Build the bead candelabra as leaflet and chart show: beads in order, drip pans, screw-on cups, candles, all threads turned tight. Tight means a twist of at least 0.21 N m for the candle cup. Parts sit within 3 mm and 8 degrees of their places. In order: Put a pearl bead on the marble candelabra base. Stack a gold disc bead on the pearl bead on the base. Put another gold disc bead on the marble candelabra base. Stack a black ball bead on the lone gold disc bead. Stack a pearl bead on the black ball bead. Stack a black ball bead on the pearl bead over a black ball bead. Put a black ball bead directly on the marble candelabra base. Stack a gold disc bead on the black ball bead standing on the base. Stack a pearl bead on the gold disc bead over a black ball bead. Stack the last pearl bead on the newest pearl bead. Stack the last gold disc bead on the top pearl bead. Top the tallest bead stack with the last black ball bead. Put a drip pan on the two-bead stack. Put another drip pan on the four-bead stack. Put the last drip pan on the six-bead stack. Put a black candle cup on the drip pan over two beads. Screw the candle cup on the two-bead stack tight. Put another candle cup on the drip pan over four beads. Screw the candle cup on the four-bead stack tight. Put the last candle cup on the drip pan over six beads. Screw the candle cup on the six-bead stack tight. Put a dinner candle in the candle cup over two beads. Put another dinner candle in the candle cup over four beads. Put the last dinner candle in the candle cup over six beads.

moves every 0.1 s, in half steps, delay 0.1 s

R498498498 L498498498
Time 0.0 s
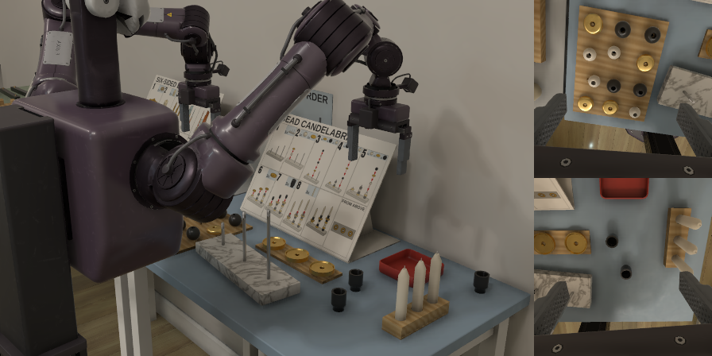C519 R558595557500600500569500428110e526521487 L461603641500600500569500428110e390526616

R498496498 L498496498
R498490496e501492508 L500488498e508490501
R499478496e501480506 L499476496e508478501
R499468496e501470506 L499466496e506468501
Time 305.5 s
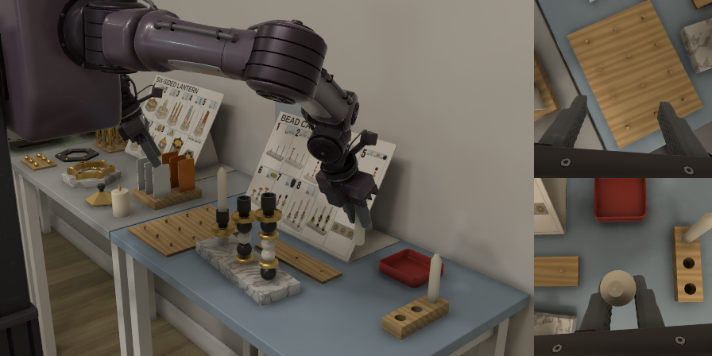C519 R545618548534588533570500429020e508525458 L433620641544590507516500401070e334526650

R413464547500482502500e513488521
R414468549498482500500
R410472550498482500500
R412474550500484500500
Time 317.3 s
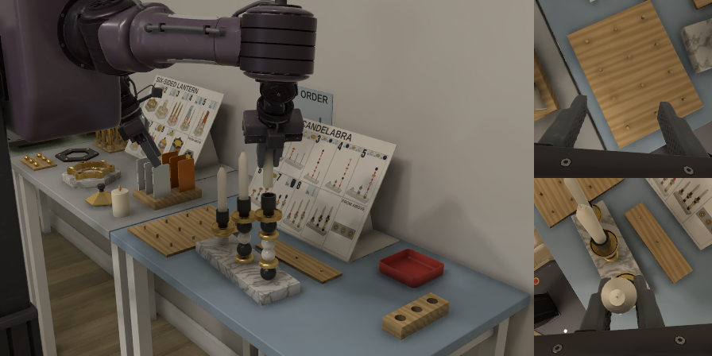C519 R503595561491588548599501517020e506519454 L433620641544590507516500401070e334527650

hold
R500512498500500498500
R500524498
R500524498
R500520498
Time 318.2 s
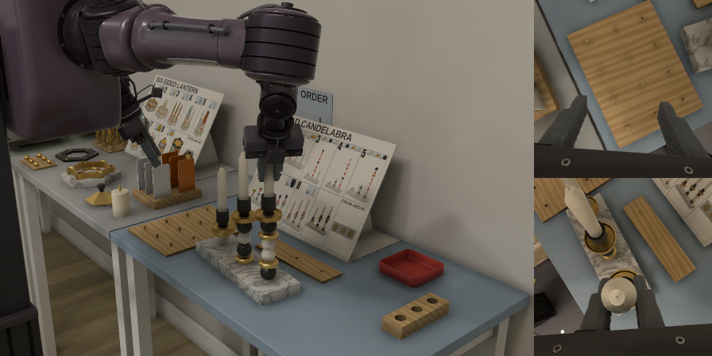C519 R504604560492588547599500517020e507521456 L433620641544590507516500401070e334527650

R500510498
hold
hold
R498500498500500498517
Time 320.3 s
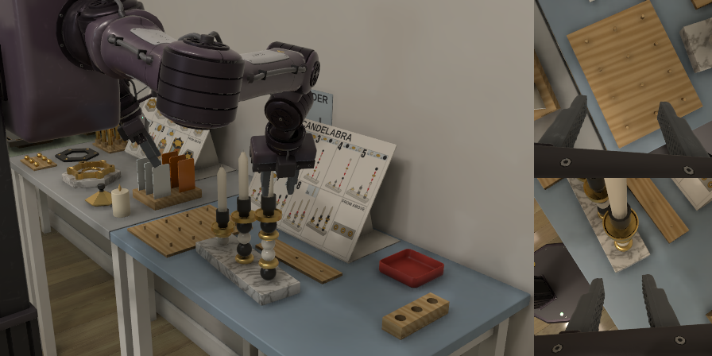C519 R508599534492588548599499517037e482528434 L433620641544590507516500401070e335527650

hold
hold
hold
hold
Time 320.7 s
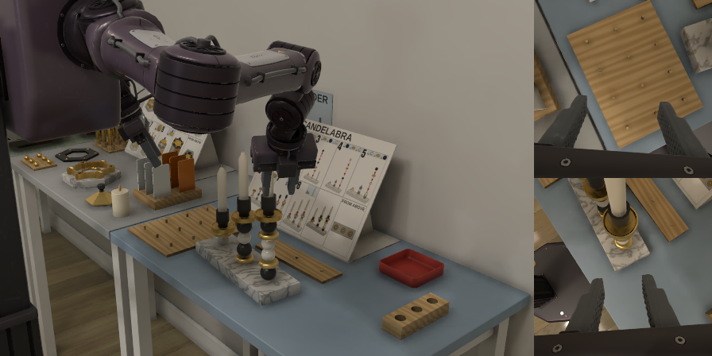C519 R508599533492588547599499517037e482528434 L433620641544590507516500401070e335527650

hold
hold
hold
hold
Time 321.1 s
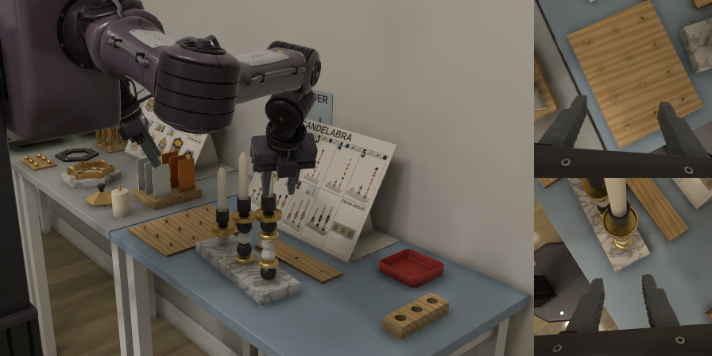C519 R508599533492588547599499517037e482528434 L433620641544590507516500401070e335527650

done
